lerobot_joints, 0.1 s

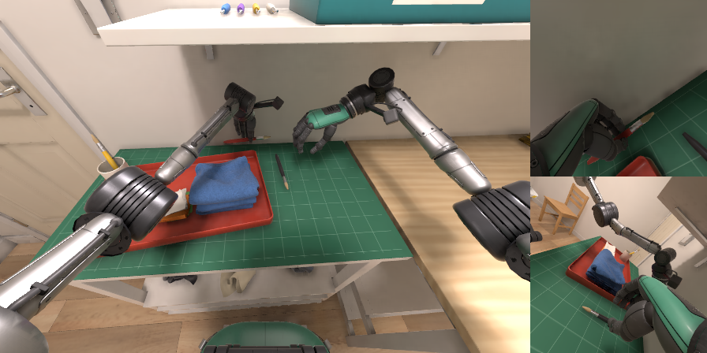R joints 72 33 -44 69 105 -88 -68, 578 -122 136, -1 26 -97, -11 96 26, 25, tips 15 26 124, 21 67 126, 4 67 125, -13 67 121, -28 70 109. L joints 75 2 -42 50 17 -71 35, 737 56 70, 2 0 -100, -100 -6 -2, 9, tips 16 -33 124, 21 -57 126, 4 -58 125, -13 -55 122, -28 -54 109. Torso joints 191. Base. Head 0 36. Camera 170 0 456, 68 0 -73, 0 -100 0
{"right_j1.pos": 72.5, "right_j2.pos": 33.1, "right_j3.pos": -43.7, "right_j4.pos": 69.3, "right_j5.pos": 105.2, "right_j6.pos": -88.1, "right_j7.pos": -68.4, "right_grip.pos": 27, "right_thumb_x.pos": 14.9, "right_thumb_y.pos": 26.4, "right_thumb_z.pos": 124.3, "right_index_x.pos": 21.2, "right_index_y.pos": 66.6, "right_index_z.pos": 125.5, "right_middle_x.pos": 4.2, "right_middle_y.pos": 67.2, "right_middle_z.pos": 125.4, "right_ring_x.pos": -12.5, "right_ring_y.pos": 67.1, "right_ring_z.pos": 121.4, "right_little_x.pos": -27.8, "right_little_y.pos": 69.8, "right_little_z.pos": 109.1, "left_j1.pos": 74.6, "left_j2.pos": 2.0, "left_j3.pos": -41.8, "left_j4.pos": 50.1, "left_j5.pos": 17.3, "left_j6.pos": -70.6, "left_j7.pos": 35.0, "left_grip.pos": 10, "left_thumb_x.pos": 15.5, "left_thumb_y.pos": -33.0, "left_thumb_z.pos": 124.5, "left_index_x.pos": 21.4, "left_index_y.pos": -57.1, "left_index_z.pos": 125.6, "left_middle_x.pos": 3.7, "left_middle_y.pos": -57.6, "left_middle_z.pos": 125.3, "left_ring_x.pos": -12.6, "left_ring_y.pos": -54.5, "left_ring_z.pos": 122.3, "left_little_x.pos": -27.9, "left_little_y.pos": -53.7, "left_little_z.pos": 108.9, "t1.pos": 191.1, "forward.pos": 0.0, "left.pos": 0.0, "turn_left.pos": 0.0, "pan.pos": 0.0, "tilt.pos": 36.0}

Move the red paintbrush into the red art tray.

{"right_j1.pos": 72.5, "right_j2.pos": 33.1, "right_j3.pos": -43.7, "right_j4.pos": 69.3, "right_j5.pos": 105.2, "right_j6.pos": -88.1, "right_j7.pos": -68.4, "right_grip.pos": 27, "right_thumb_x.pos": 14.8, "right_thumb_y.pos": 26.4, "right_thumb_z.pos": 124.3, "right_index_x.pos": 21.3, "right_index_y.pos": 67.4, "right_index_z.pos": 125.6, "right_middle_x.pos": 4.2, "right_middle_y.pos": 67.6, "right_middle_z.pos": 125.4, "right_ring_x.pos": -12.6, "right_ring_y.pos": 67.4, "right_ring_z.pos": 121.5, "right_little_x.pos": -27.8, "right_little_y.pos": 69.6, "right_little_z.pos": 109.1, "left_j1.pos": 73.3, "left_j2.pos": 3.5, "left_j3.pos": -41.9, "left_j4.pos": 55.1, "left_j5.pos": 16.4, "left_j6.pos": -72.2, "left_j7.pos": 36.2, "left_grip.pos": 0, "left_thumb_x.pos": 16.1, "left_thumb_y.pos": -40.3, "left_thumb_z.pos": 121.8, "left_index_x.pos": 21.0, "left_index_y.pos": -51.6, "left_index_z.pos": 123.9, "left_middle_x.pos": 3.8, "left_middle_y.pos": -56.0, "left_middle_z.pos": 124.7, "left_ring_x.pos": -12.5, "left_ring_y.pos": -53.8, "left_ring_z.pos": 122.1, "left_little_x.pos": -27.7, "left_little_y.pos": -54.4, "left_little_z.pos": 108.8, "t1.pos": 191.1, "forward.pos": 0.0, "left.pos": 0.0, "turn_left.pos": 0.0, "pan.pos": 0.1, "tilt.pos": 36.0}
